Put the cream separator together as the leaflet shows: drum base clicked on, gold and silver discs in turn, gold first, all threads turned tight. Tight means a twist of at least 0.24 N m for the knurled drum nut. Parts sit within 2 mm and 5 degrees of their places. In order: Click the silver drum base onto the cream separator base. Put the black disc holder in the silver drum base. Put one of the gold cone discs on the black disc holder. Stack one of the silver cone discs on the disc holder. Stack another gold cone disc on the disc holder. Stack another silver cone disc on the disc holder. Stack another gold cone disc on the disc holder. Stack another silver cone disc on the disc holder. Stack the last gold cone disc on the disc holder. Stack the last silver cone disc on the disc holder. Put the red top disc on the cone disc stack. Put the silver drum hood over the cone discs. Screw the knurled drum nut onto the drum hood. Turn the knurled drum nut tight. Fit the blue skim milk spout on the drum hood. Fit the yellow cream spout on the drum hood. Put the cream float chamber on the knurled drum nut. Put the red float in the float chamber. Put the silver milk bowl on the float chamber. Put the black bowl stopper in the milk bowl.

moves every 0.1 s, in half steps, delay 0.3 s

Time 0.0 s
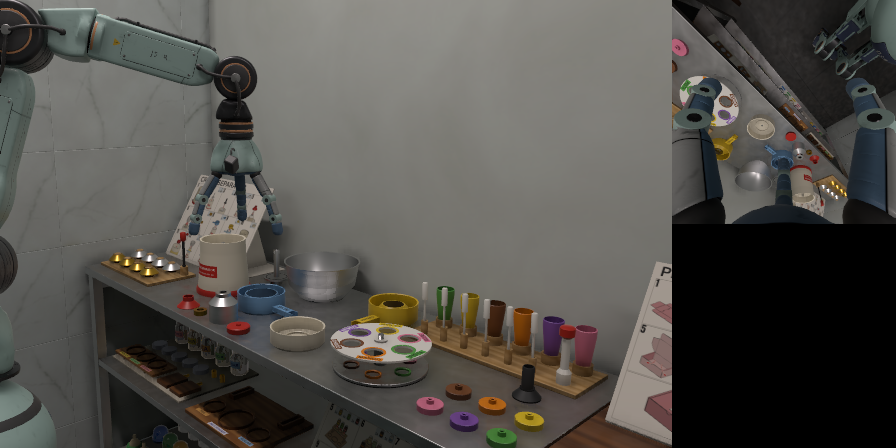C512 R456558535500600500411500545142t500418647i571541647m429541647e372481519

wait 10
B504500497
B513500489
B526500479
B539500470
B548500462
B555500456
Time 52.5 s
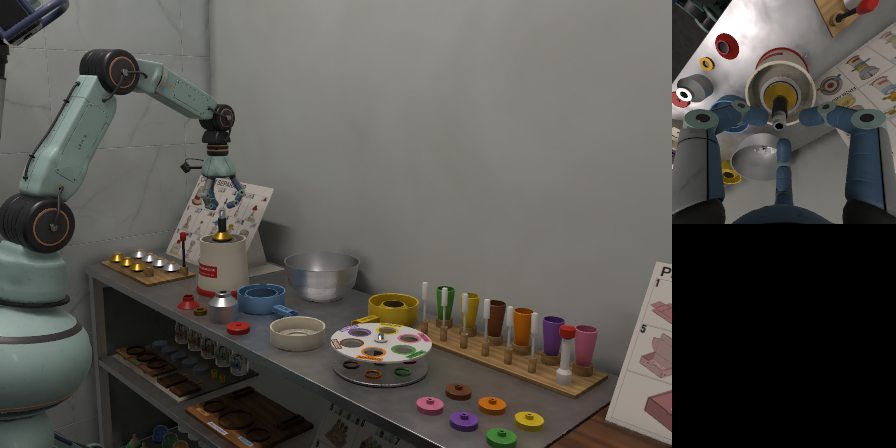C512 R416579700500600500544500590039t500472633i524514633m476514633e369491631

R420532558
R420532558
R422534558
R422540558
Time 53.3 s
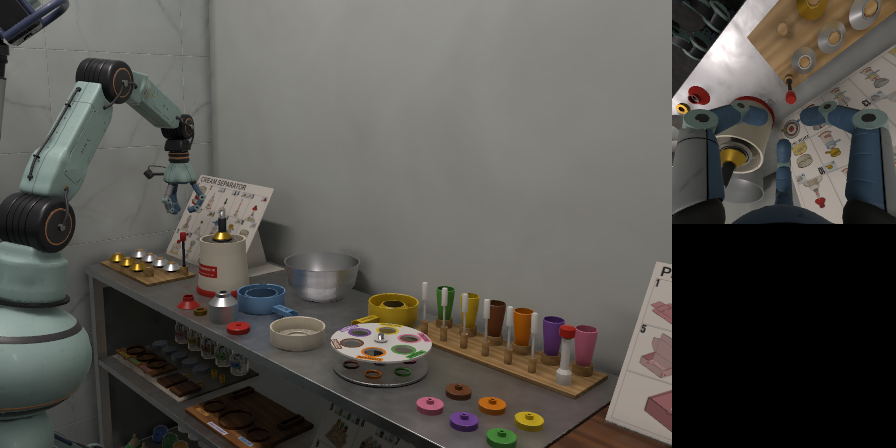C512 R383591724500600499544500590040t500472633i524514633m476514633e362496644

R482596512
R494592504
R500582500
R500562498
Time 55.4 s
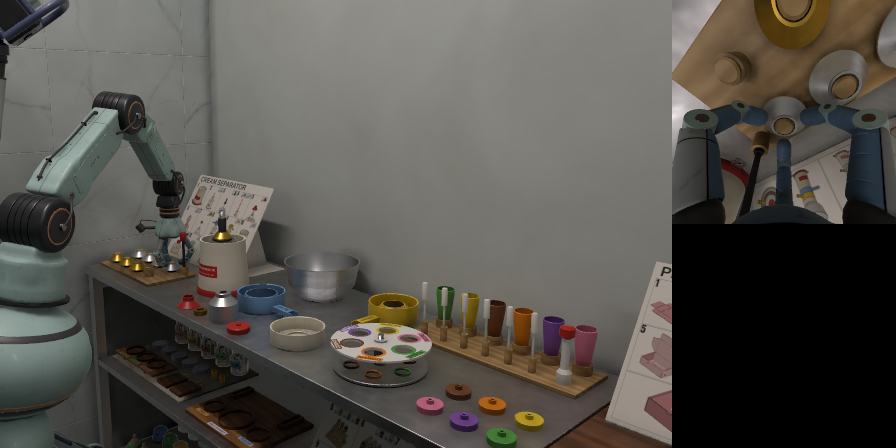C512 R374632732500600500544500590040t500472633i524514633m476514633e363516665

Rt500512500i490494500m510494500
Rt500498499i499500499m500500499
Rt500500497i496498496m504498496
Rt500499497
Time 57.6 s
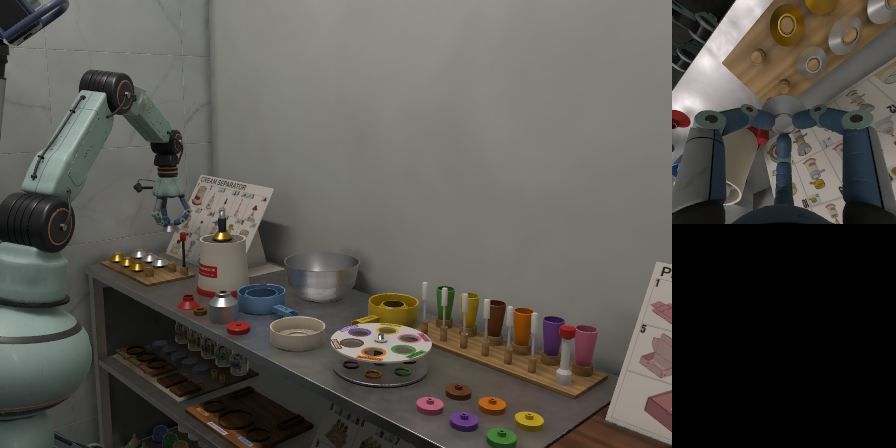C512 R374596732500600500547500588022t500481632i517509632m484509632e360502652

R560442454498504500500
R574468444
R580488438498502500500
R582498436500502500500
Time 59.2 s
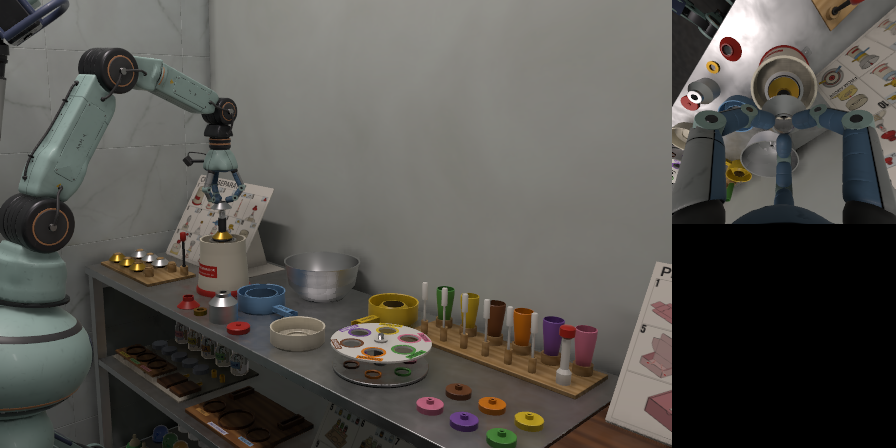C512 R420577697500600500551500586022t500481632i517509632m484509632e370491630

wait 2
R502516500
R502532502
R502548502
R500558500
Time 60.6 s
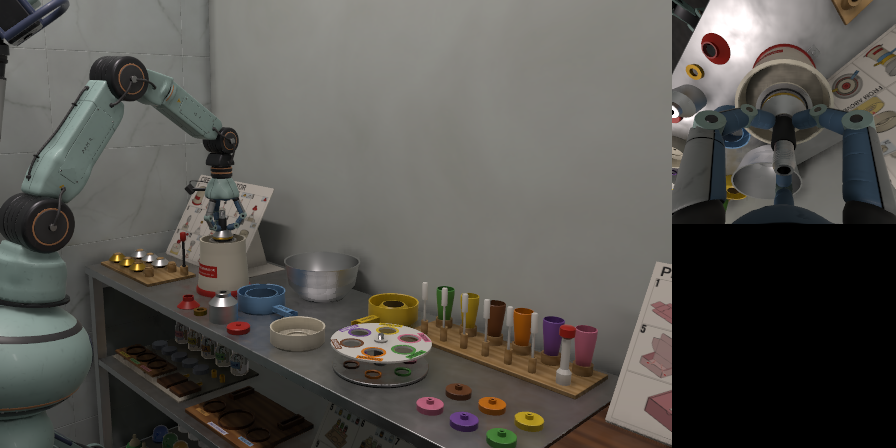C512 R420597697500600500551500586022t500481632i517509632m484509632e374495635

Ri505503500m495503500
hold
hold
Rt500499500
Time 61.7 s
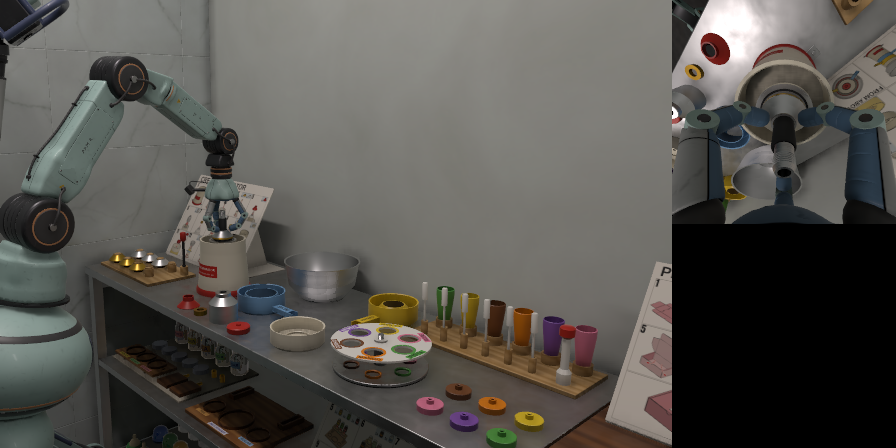C512 R420597697500600500551500586035t500474632i522513632m478513632e374495635

R478416510
R458436520
R438478530
R422520538
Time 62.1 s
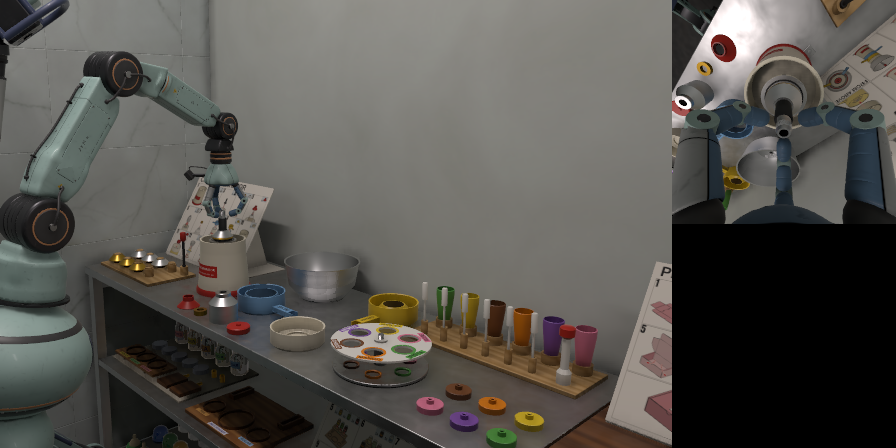C512 R419582697500600500551500586037t500473632i523513632m477513632e370491630

R416542540
R416550538
R418550538
R418550538
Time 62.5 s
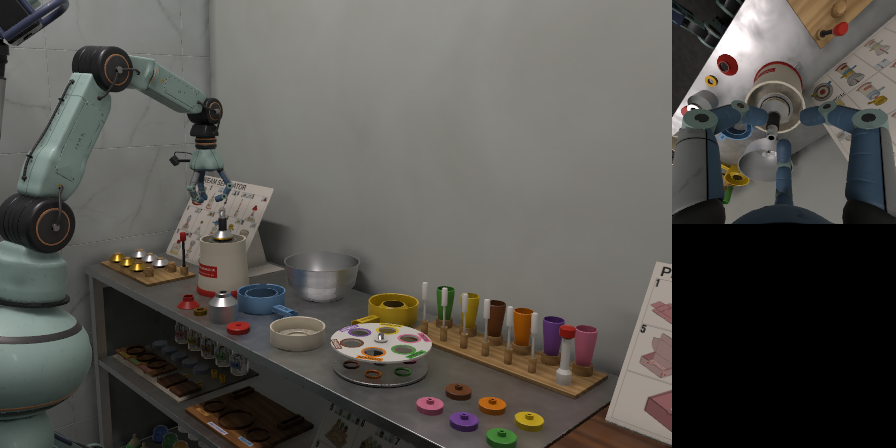C512 R407579703500600500551500586039t500472632i524514632m476514632e366490631

R420550538
R420550538
R418550538
R418550538
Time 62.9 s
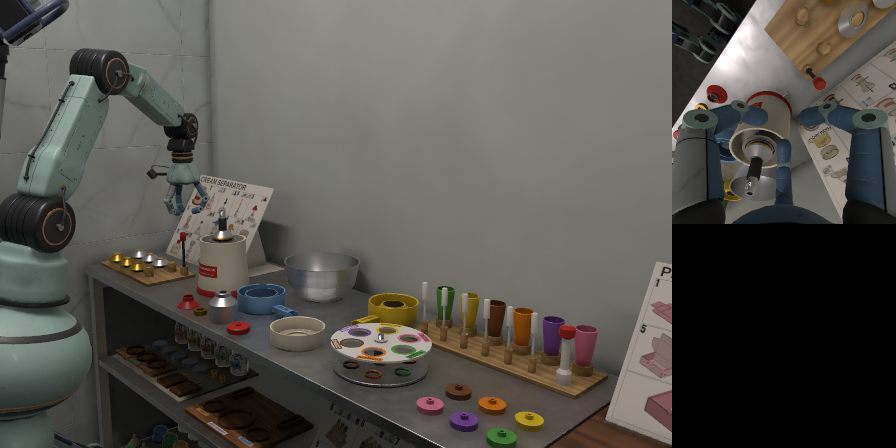C512 R389590711501600499551500586039t500472632i524514632m476514632e362492637

R418550538
R418552538502502502500
R422556536
R428560534
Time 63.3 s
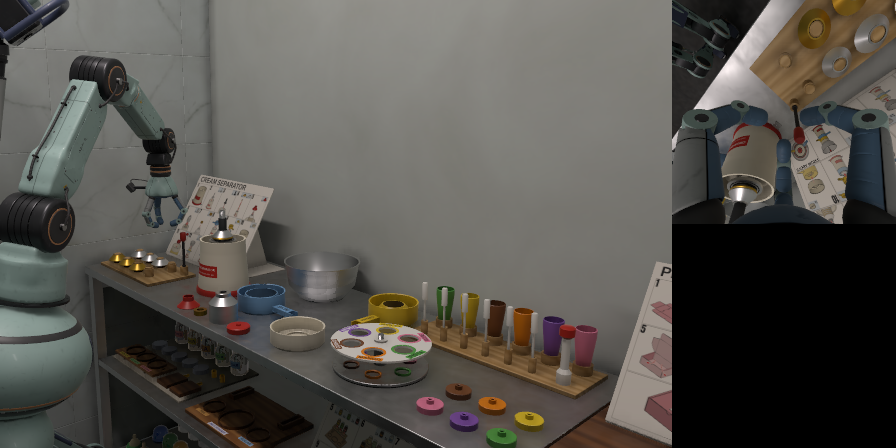C512 R368602721501600499551500586039t500472632i524514632m476514632e357497648

R442566528
R458568520
R478552510
R492536504
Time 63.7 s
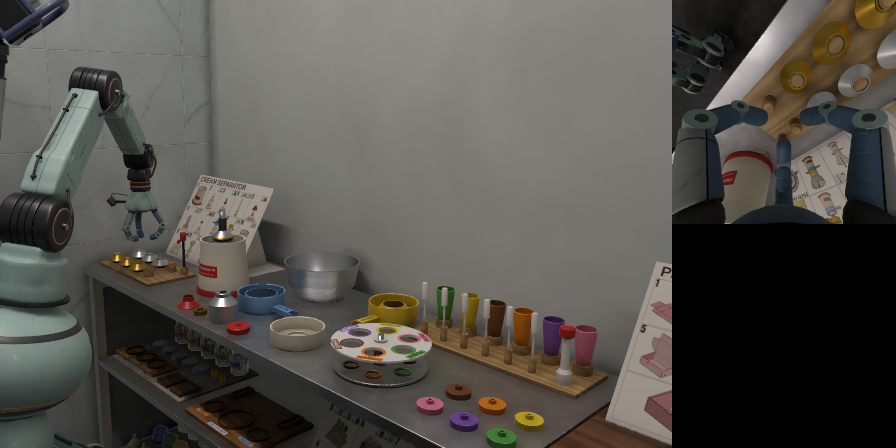C512 R351615729500600500552500585039t500472632i524514632m476514632e351505658

R498520500
R500508500
hold
hold
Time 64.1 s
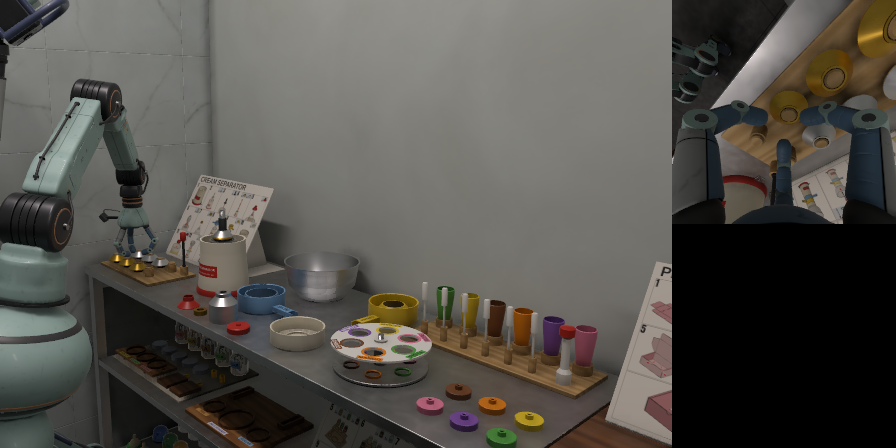C512 R347626731500600500552500585039t500472632i524514632m476514632e350509663

hold
R500502500
hold
R500500500
hold
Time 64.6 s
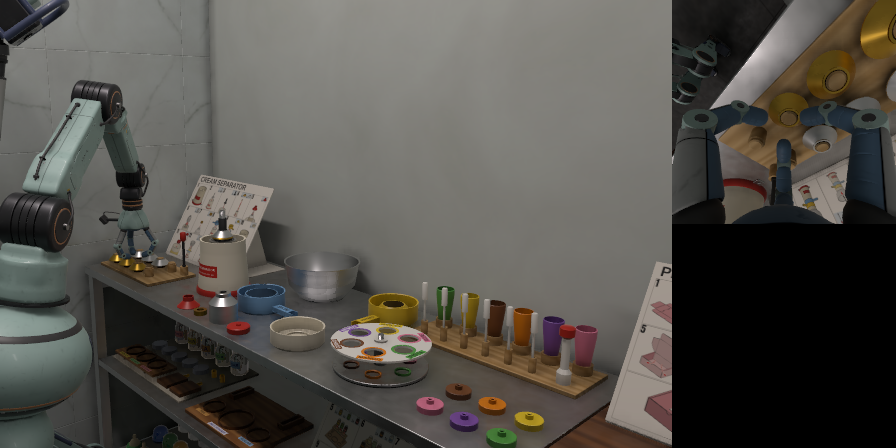C512 R347626731500600500552500585039t500472632i524514632m476514632e350509663

hold
R506514506
R510526510
R508526508
R502522502
R500512500
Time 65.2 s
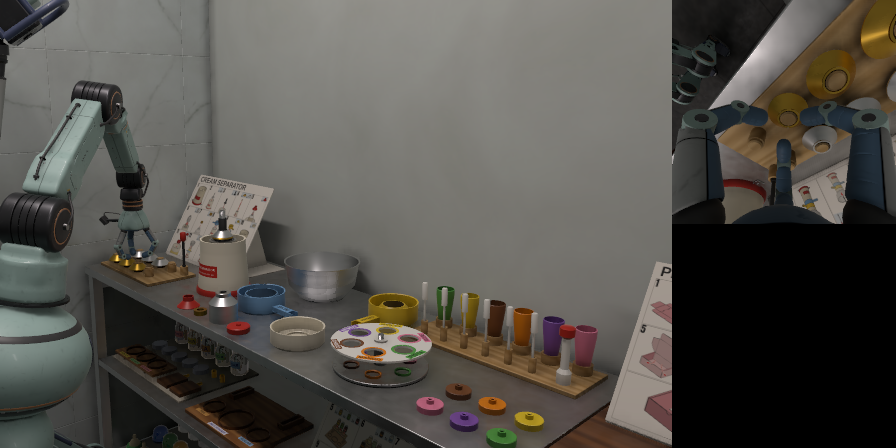C512 R348629731500600500552500585039t500472632i524514632m476514632e351512665

hold
R500500500
Rt500513500i490495500m510494500
hold
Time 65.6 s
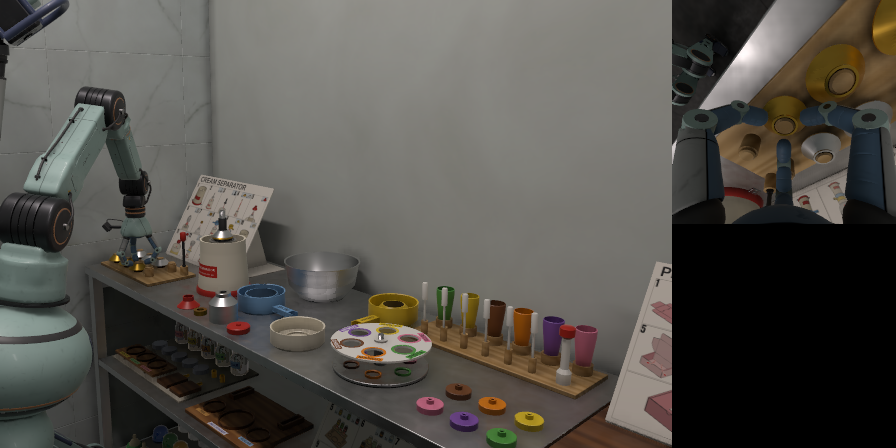C512 R348632732500600500552500585039t500472632i524514632m476514632e351513666

Rt500511500i490494500m510494500
Rt500499499i498499498m502499498
Rt500499497i497498496m504498496
hold
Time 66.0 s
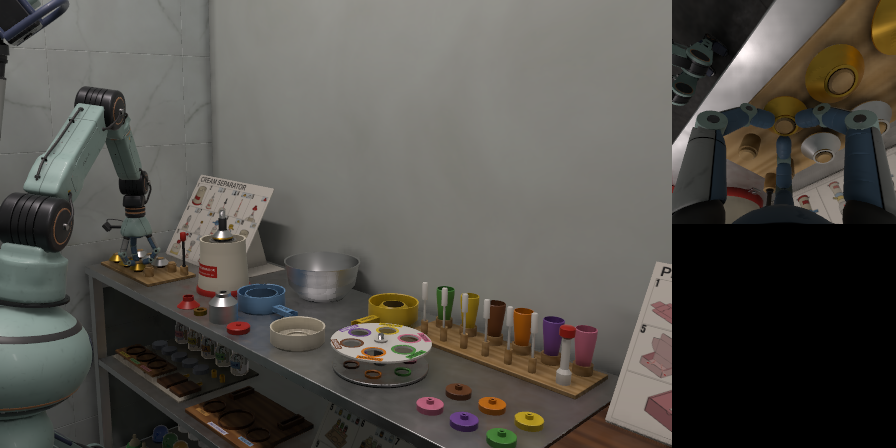C512 R348632732500600500552500585026t500481634i519511634m481511634e351513666

Rm503499498
Rm502499499
Rt500502500i496498499m504498499
Rt500503500
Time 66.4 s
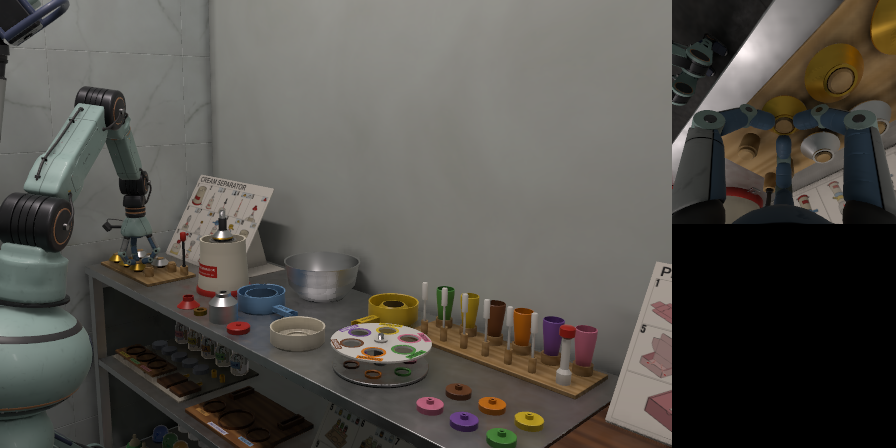C512 R349632732500600500552500585023t500480631i517510631m483510631e351513666

Rt500503499i495497498m505498498
R500500500t500504498i494497497m506497497
R500498500i493496496m507496496
R500488500t500505498i492496496
R500476500t500505497i492495495m508496495
R506454498t500506497i491495495m509495495
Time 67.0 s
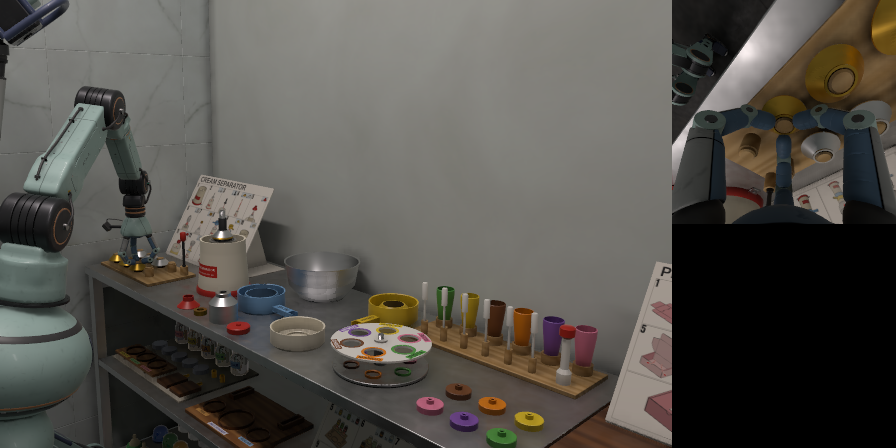C512 R348632732500600500552500585023t500481631i517510631m483509631e351513666

R516430492t500506496i490495494m510495494
R532416484
R548418476
R560426470
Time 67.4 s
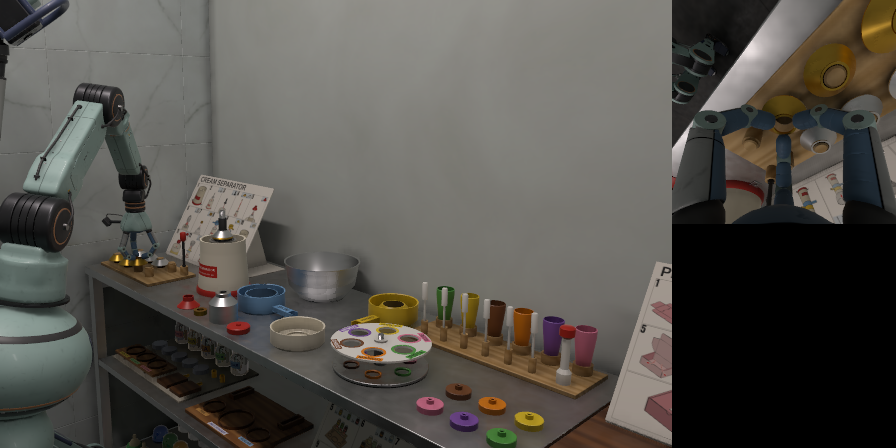C512 R349624732500600500552500585022t500481632i517509632m483509632e352508661

R568434466
R574442464
R580448462
R582452460
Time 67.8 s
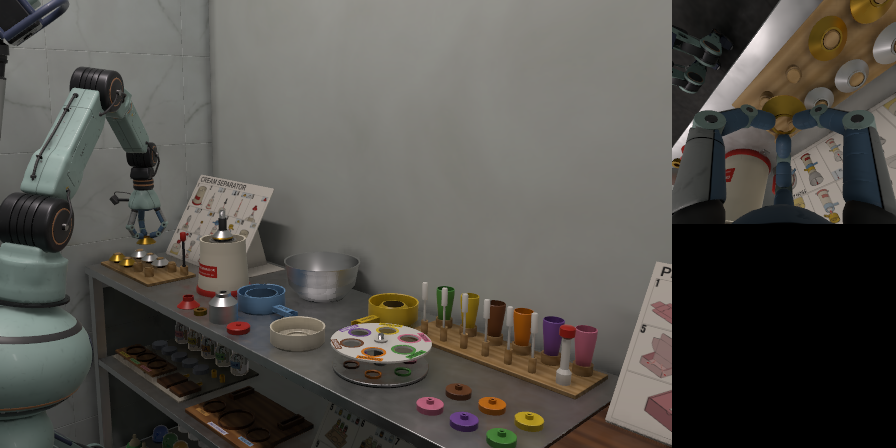C512 R361607726500600501552500585022t500481632i517509632m483509632e356498650

R580454460
R580454460
R580454460
R582452458
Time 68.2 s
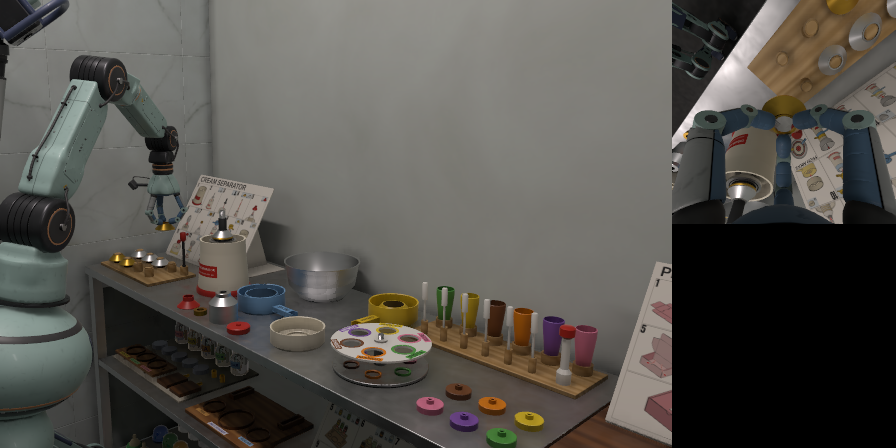C512 R378595717499600501552500585022t500481632i517509632m483509632e361493640

R582454458
R582454460
R582454460
R578460462
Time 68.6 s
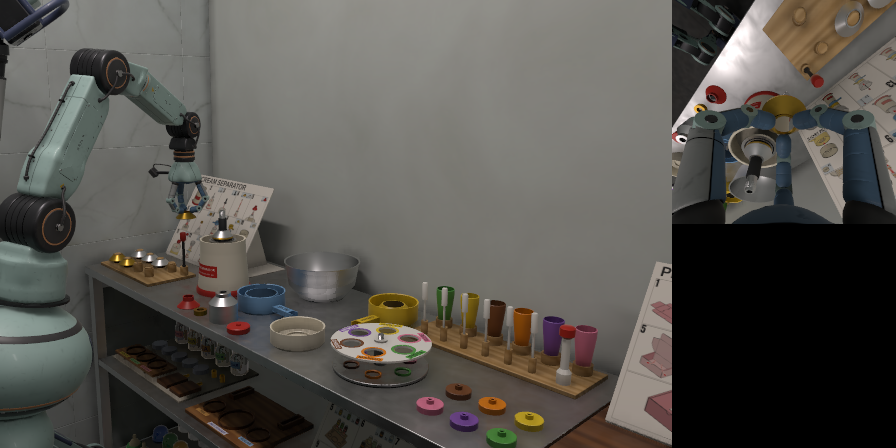C512 R394586710499600501552500585022t500481632i517509632m483509632e363491635

R572470464
R554490472
R532510484
R514516494
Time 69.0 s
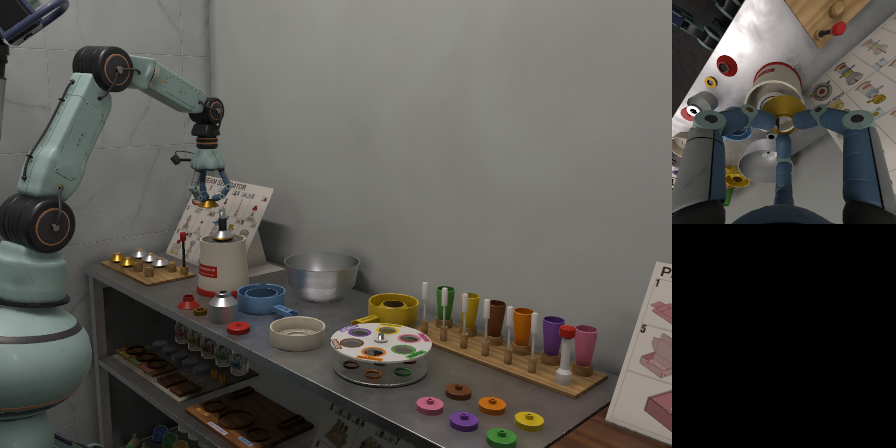C512 R412576701499600501552500585022t500481632i517509632m483509632e367490630

R504512498
R500506500
hold
hold
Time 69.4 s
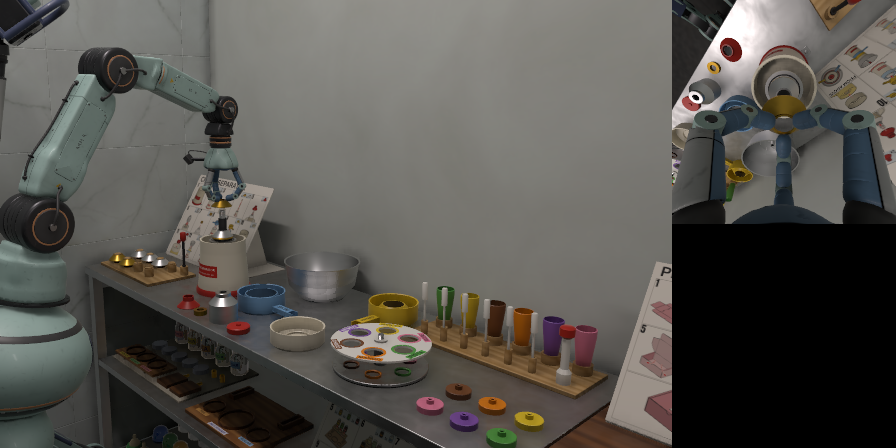C512 R420577697499600500552500585022t500481632i517509632m483509632e370491630

hold
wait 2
R500516500
R500532500
R500546500
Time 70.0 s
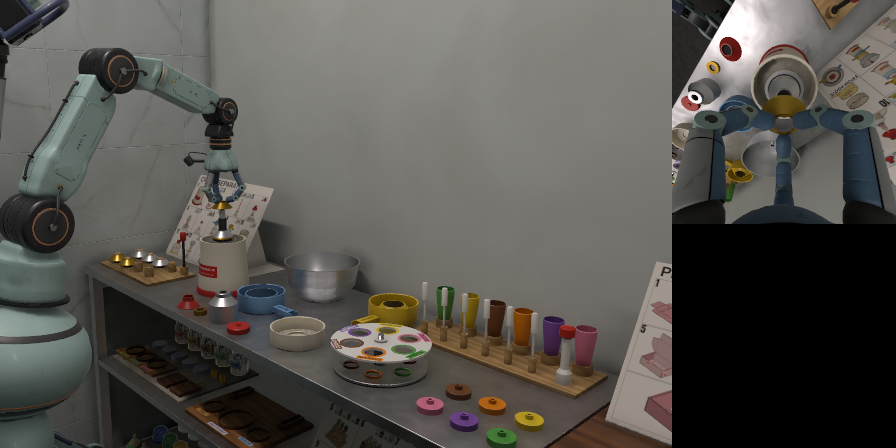C512 R420577697500600500552500585022t500481632i517509632m483509632e370491630

R500556500
R500556500
R498554500
R498540500
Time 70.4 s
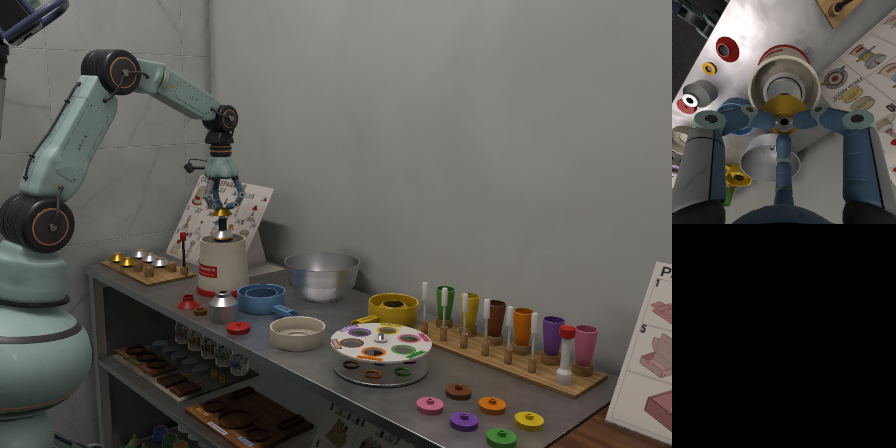C512 R420585697500600500552500585022t500481632i517509632m483509632e372492632

R500526500t500505497i492496495m507496495
R500512500t500502499i497498499m503499499
Rt500499500i501501500m499501500
R500500500t500496500i503502500m497502500
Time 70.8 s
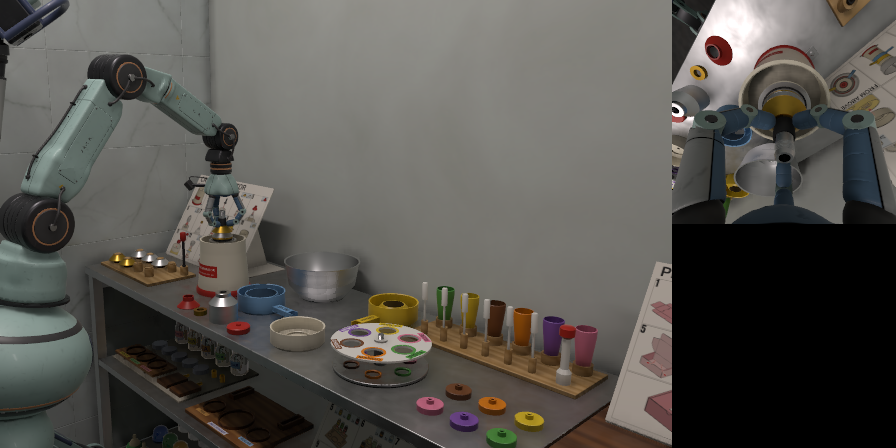C512 R420595697500600500552500585022t500481632i517509632m483509632e373494634

Rt500494500i505503500m495503500
hold
Rt500497501m497502501
Rm498501501
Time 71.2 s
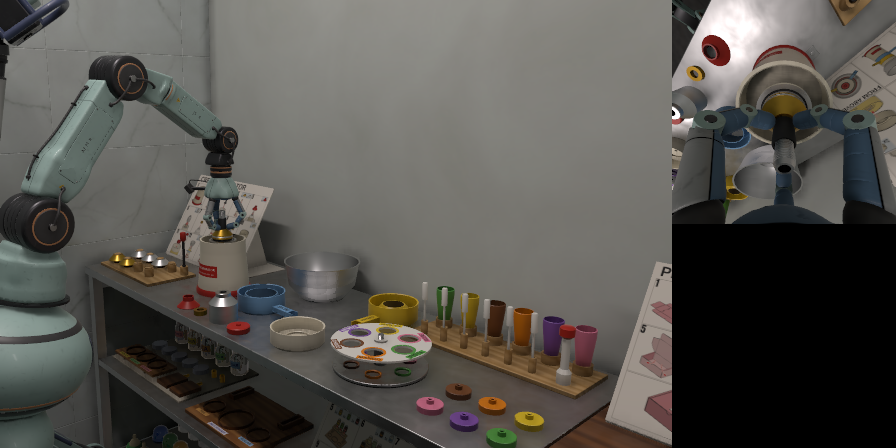C512 R420597697500600500552500585026t500479632i518510632m482510632e374495635

Ri501501501
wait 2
R500484500
R500464500
R500436500
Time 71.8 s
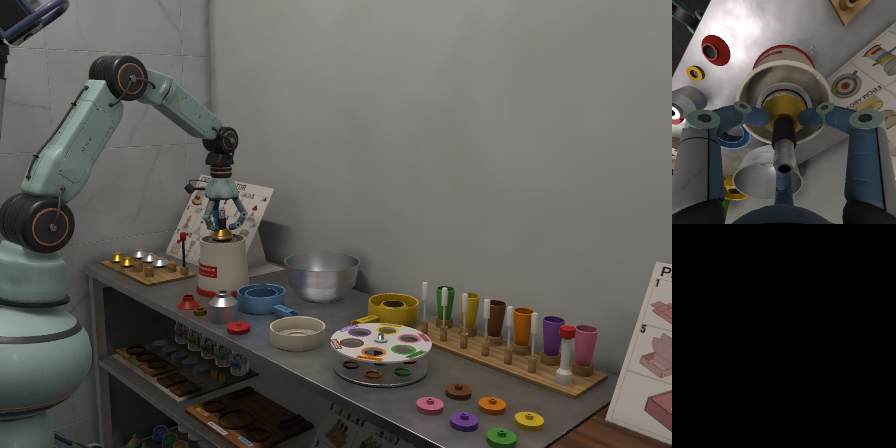C512 R420597697500600500552500585035t500474633i522513633m478512633e374495635

R496418504500498500500t500498500i502501500m498501500
R472438522500490500500
R448476542500482500500m498501500
R434514554498482500500
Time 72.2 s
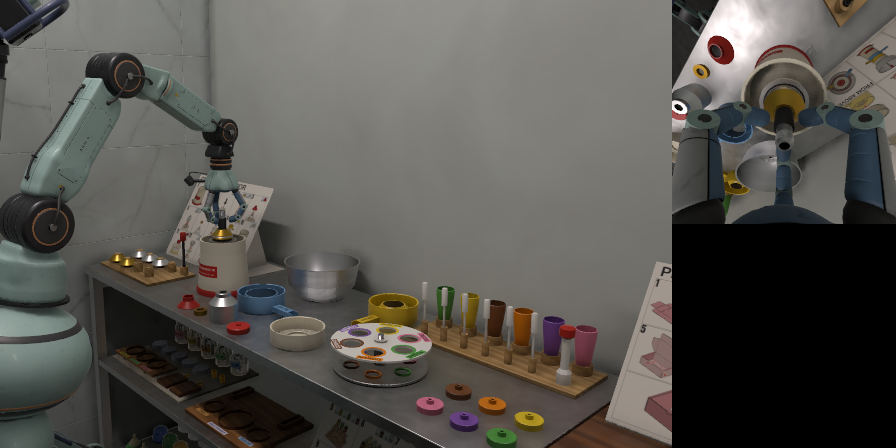C512 R420586697500600500552500585035t500474633i522513633m478513633e371492631

R428540558498484500500
R428548558500484500500
R428550558502484502500
R428550558502484502500
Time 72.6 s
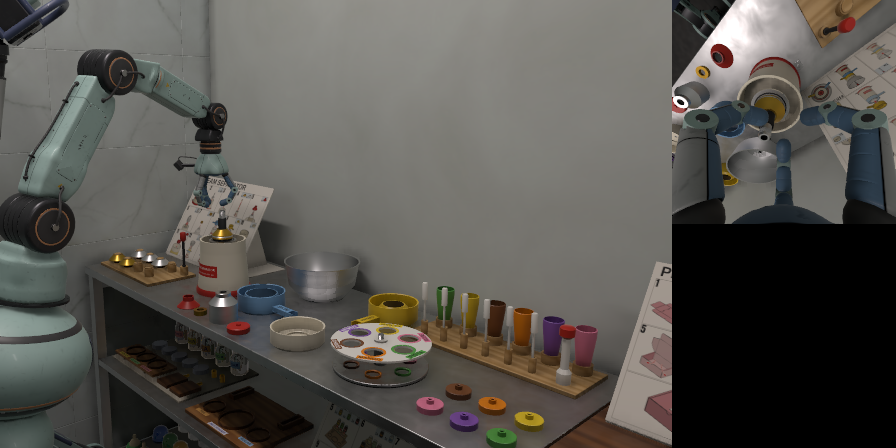C512 R410582704500600500543500590039t500473633i524514633m476514633e368492634

R426550558502484500500
R426548558500484500500
R426548558500486500500
R428550558502486500500
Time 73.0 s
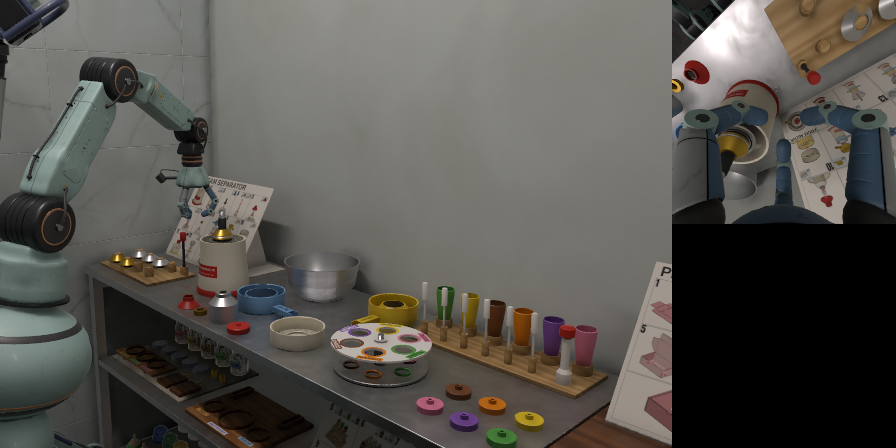C512 R392594719500600500530500595040t500472633i524514633m476514633e365498645

R430550558502484502500
R430552556502484502500
R434558552502486500500
R446566542502486500500
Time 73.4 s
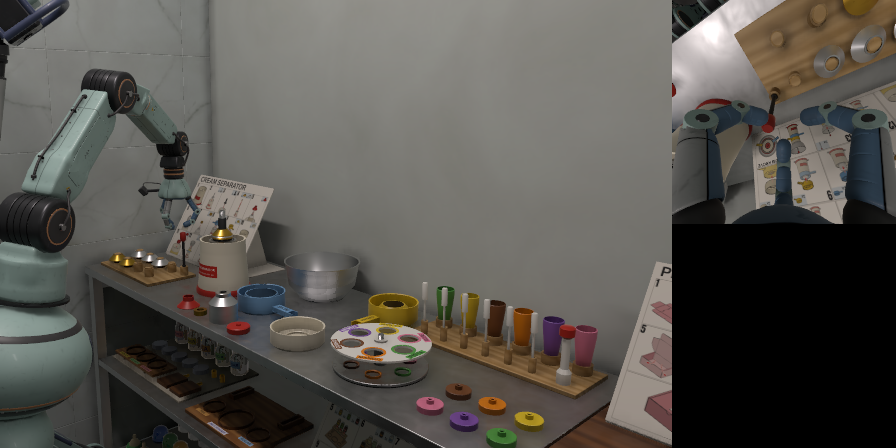C512 R376605732501600499519500598040t500472633i524514633m476514633e360506657

R462568532502486500500
R478556518500488500500
R492540508500492502500
R498522502502496502500
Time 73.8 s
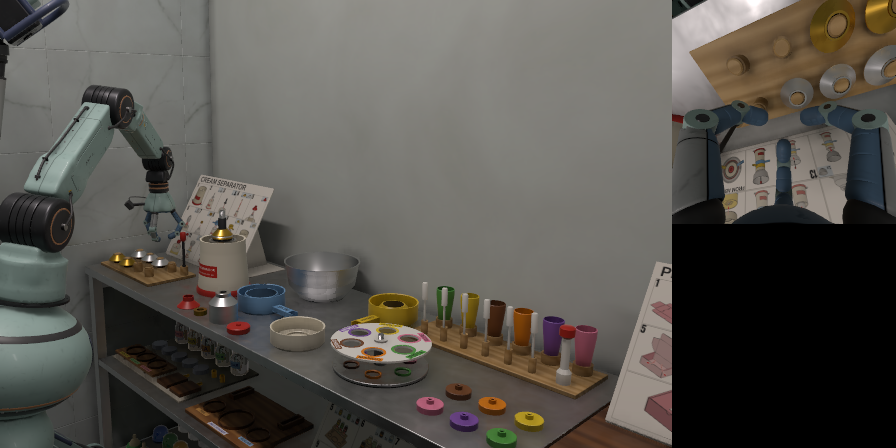C512 R362619742500600500508500600040t500472633i524514633m476514633e356516667

R500508500502498500500
R500502498
R500502500
hold
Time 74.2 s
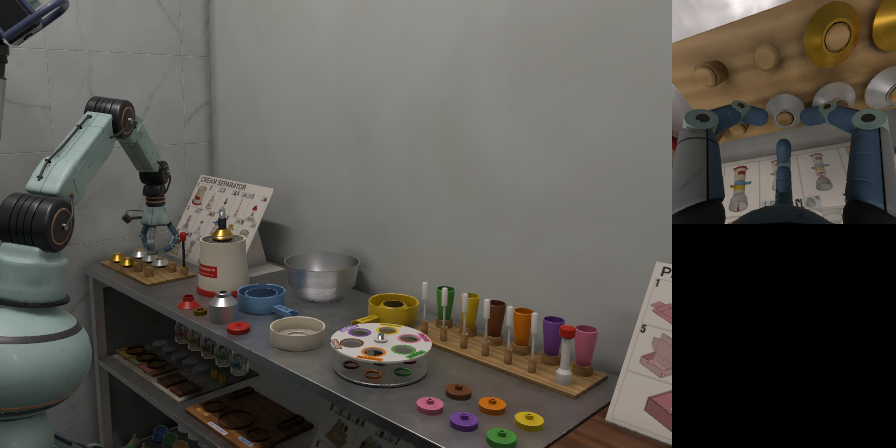C512 R360626744500600500502500600040t500472633i524514633m476514633e355519669

hold
hold
R506512504
R512526508
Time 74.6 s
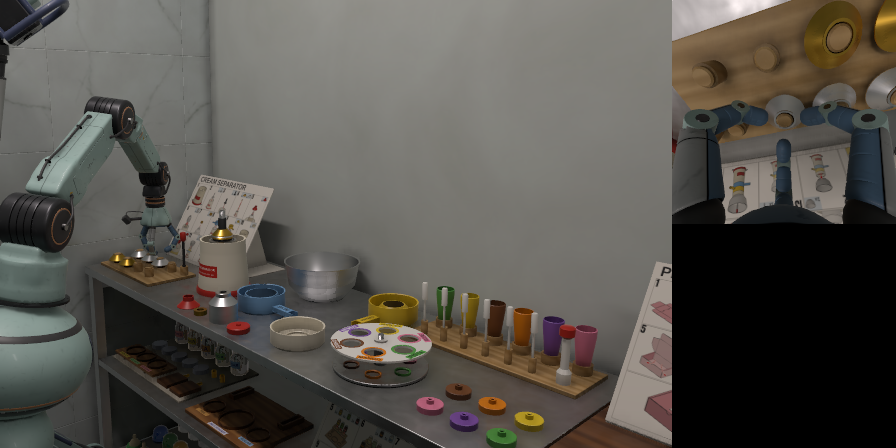C512 R360627744500600500502500600040t500472633i524514633m476514633e355519670

R510528508
R504522504
R500514500
hold
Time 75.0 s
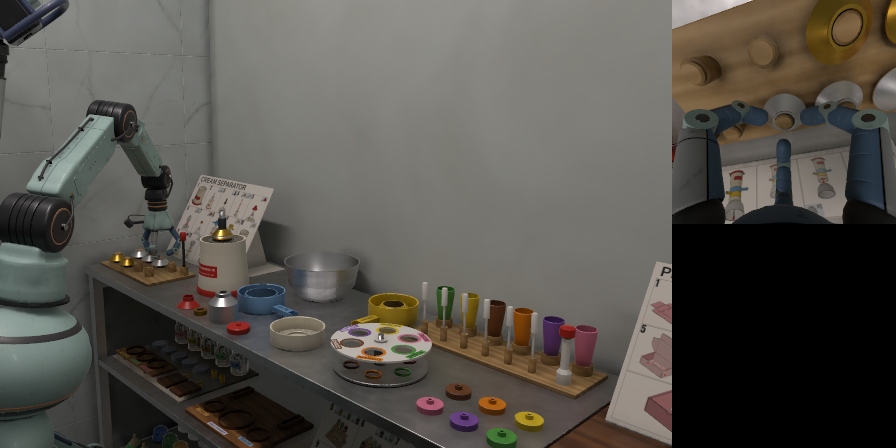C512 R362631745500600500502500600040t500472633i524514633m476514633e356522671

hold
Rt500507500i495497500m506497500
Rt500513500i489494500m511494500
Rt500512500i489494500m511494500
Rt500498499i499499499m501500499
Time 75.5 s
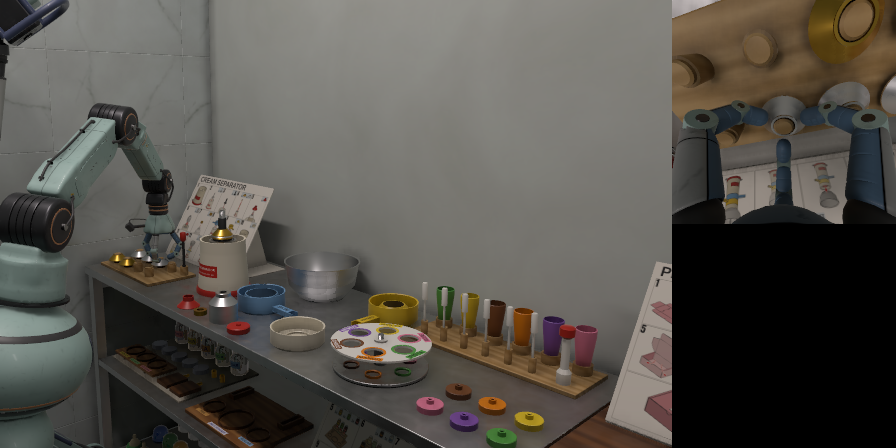C512 R362633745500600500502500600039t500473633i524514633m476514633e356523672

Rt500500496i496497495m504498495
R500506500t500499497i497498495
Rt500504499i495497498m505497498
hold
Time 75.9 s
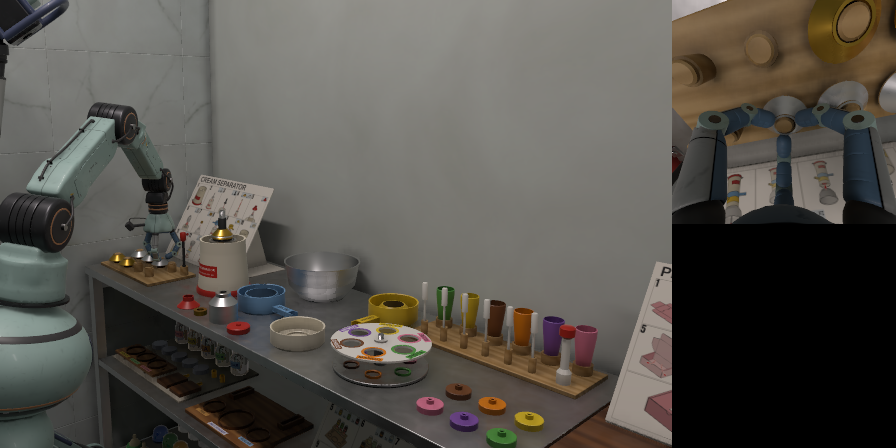C512 R362632745500600500502500600027t500479633i519511634m481511634e356523672

Rm503498500
hold
hold
R500502500
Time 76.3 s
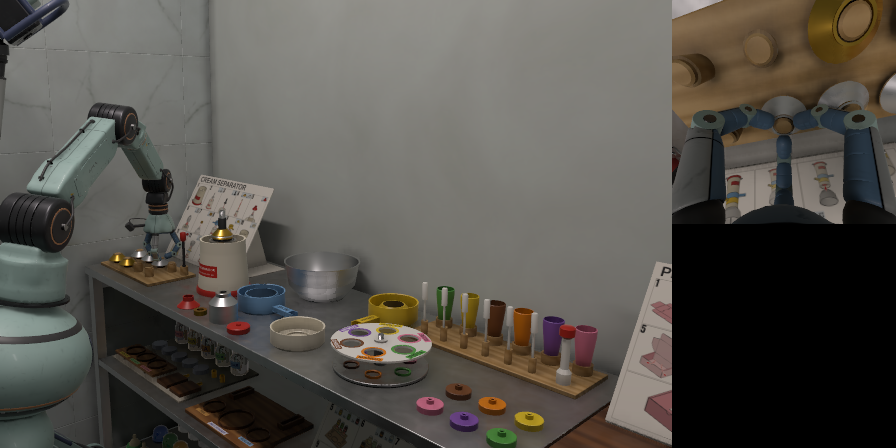C512 R362632745500600500502500600024t500480632i517510632m483510632e356523672

R500496500
R500482500
R502462498i497498498m503497498
R510434492t500503498i496498498m504497498
R518412484t500505498i494497497m506496497
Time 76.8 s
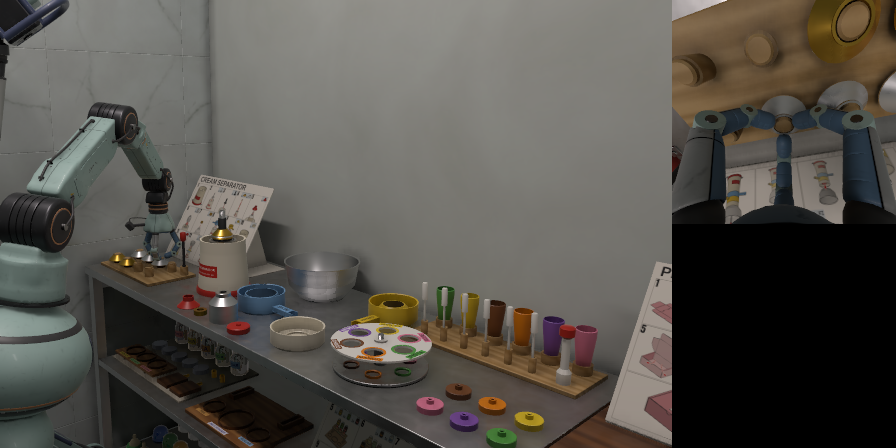C512 R362630745500600500502500600022t500481632i517509632m484510632e356522671

R530406472t500506497i493497496
R542408464i492496496m507495496
R554418456t500506496i492496495m507494495
R564426448t500507496i491495495m508493495
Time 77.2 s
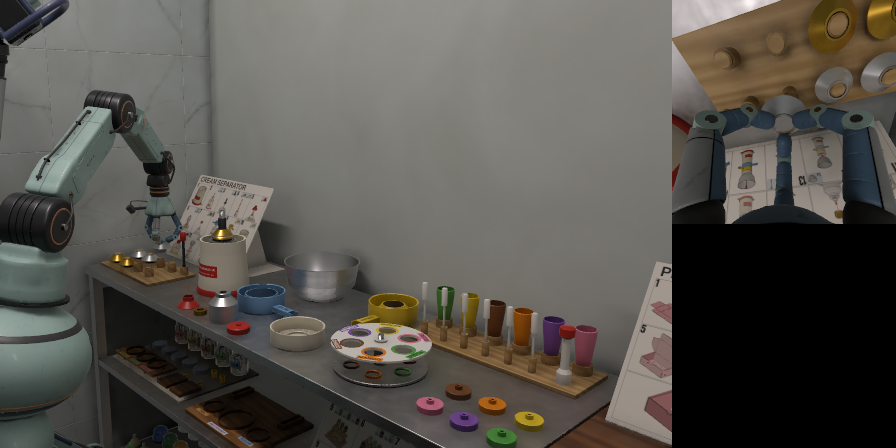C512 R366613742500600501502499600022t500481632i517509632m484510632e357512664

R568436442i490495494m509493494
R572442440t500508495m510493493
R574448438
R576452436
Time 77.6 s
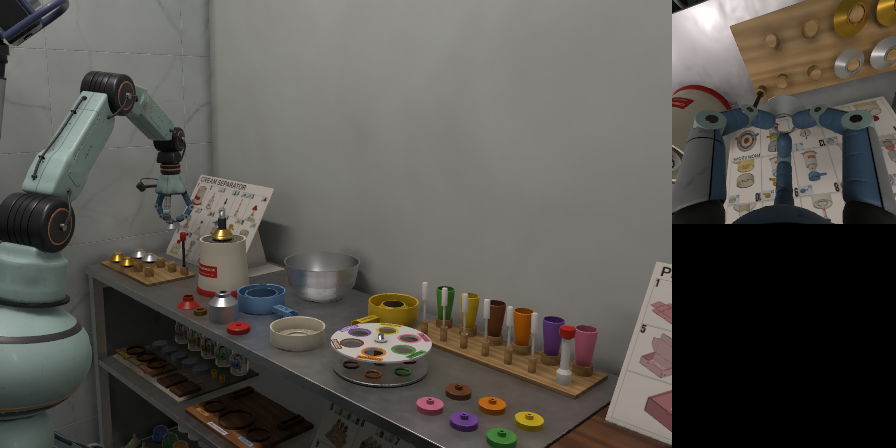C512 R378598732500600501502499600022t500481632i517509633m484510633e360504655

R576454434
R576456436
R576456436
R576456436
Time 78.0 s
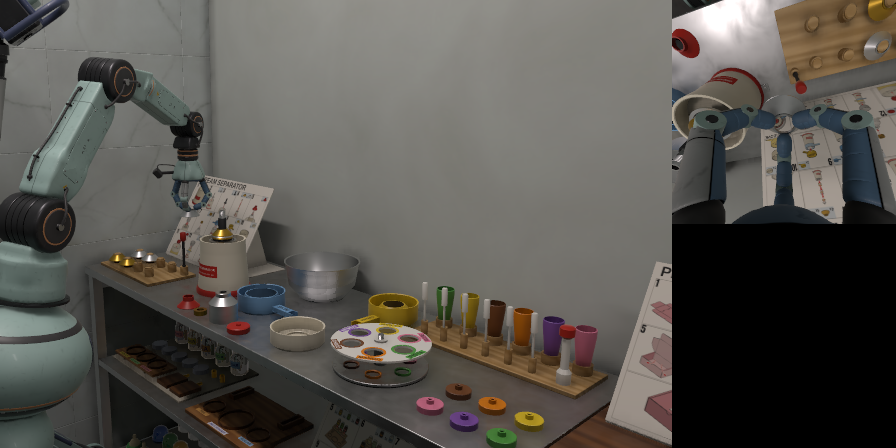C512 R397585716500600501502499600022t500481632i517509633m484510633e365494640

R572462438i489495493m509492493
R566472444
R546496462
R526516480
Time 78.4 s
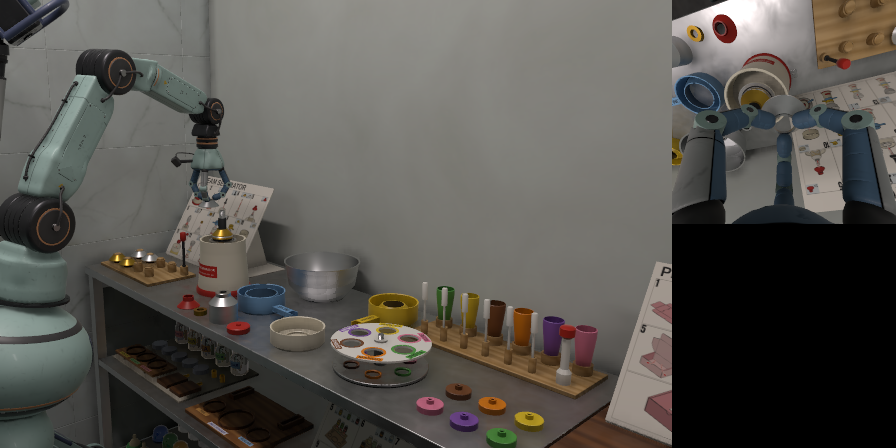C512 R413576702500600501502499600022t500481632i517509633m484510633e368491631

R510518492
R502510498
R500504500
hold
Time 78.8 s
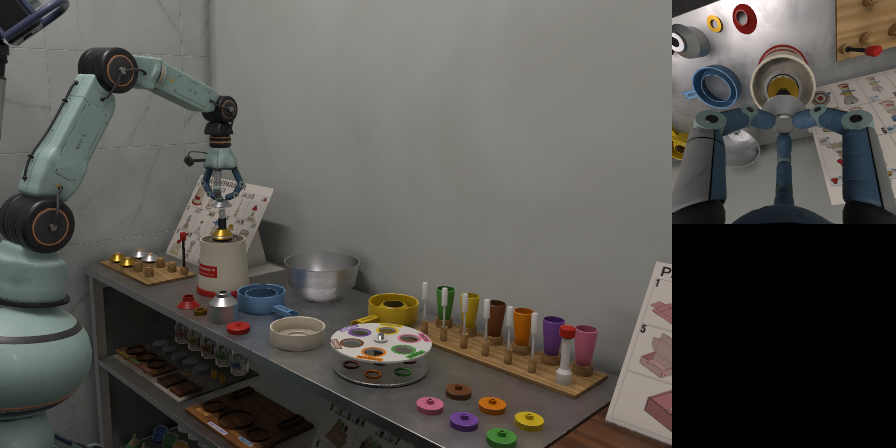C512 R420577697500600500502500600022t500481632i517509633m484510633e370491630

hold
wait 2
R500514502
R500530502
R500544500
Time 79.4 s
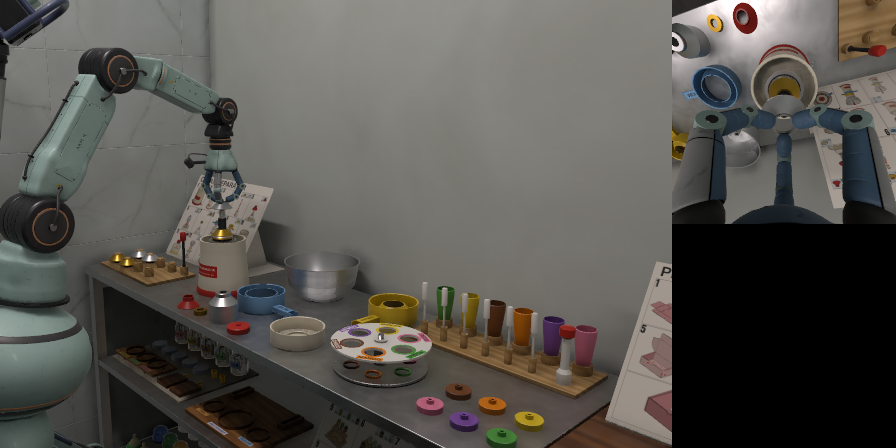C512 R420577697500600500502500600022t500481632i517509633m484510633e370491630

R498554500
R500556500
R500550500t500509494i490495494m509491493
R500536500
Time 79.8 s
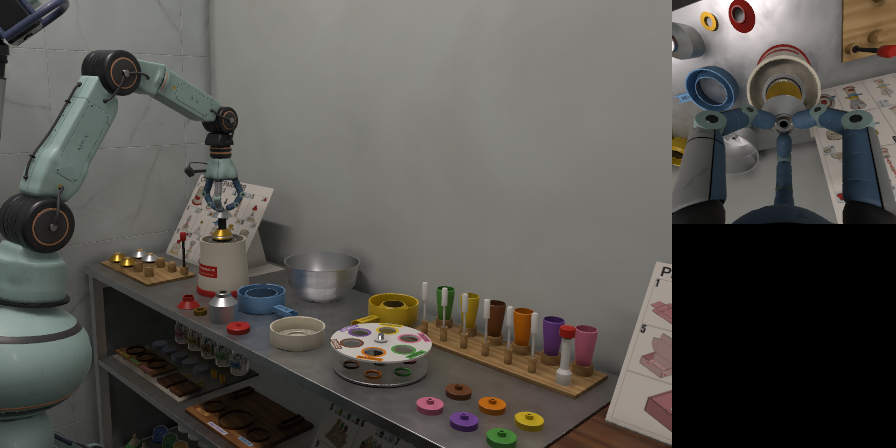C512 R420587697500600500502500600022t500481632i517509633m484510633e372492632

R500524498t500507496i492496496m507493495
R500512500t500502499i497499499m502498499
Rt500499500i501501500m499501500
Rt500497500i503502500m497502500
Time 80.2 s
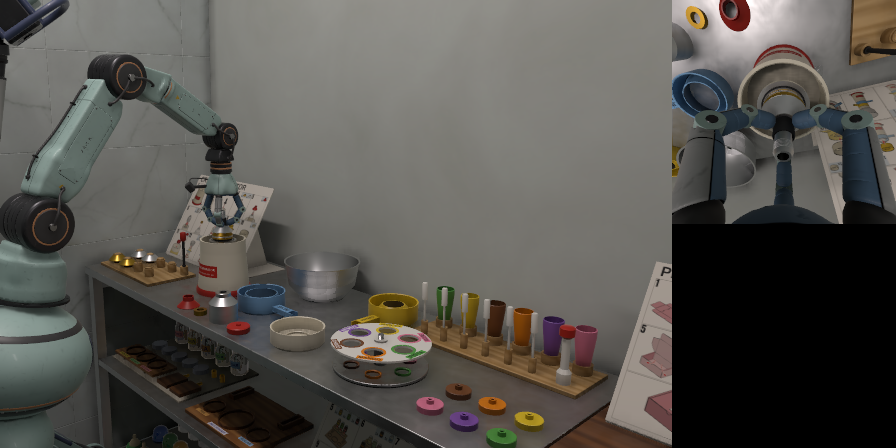C512 R420595697500600500502500600022t500481632i517509633m484510633e373494634

Rt500494500i505503500m495503500
Rt500494500i506503500m493504500
Ri504502500m493504500
Rm497502500
